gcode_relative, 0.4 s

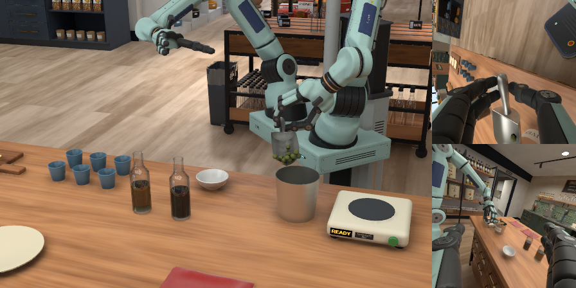R 541 -25 350, -15 99 -7, 97 16 20, 152, tips 0 -92 177, 15 90 178, -15 90 178. L 402 378 190, 49 -50 -72, -70 26 -66, 15, tips 0 18 176, 15 -21 178, -15 -17 177. Camera 1265 1777 804, -38 -84 -38, -91 42 -2

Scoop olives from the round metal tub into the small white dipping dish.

T2 G91 G1 X27.4 Y-73.1 Z-0.8 A-1.2 B0.5 C-2.6 S0.4
